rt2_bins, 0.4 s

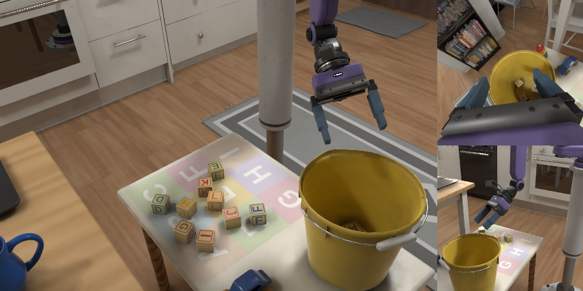R 564 165 327, 76 28 -58, 18 -96 -23, 94. Camera 1220 34 797, -78 -16 -61, -14 99 -8

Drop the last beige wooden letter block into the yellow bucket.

1 128 128 128 128 128 128 0
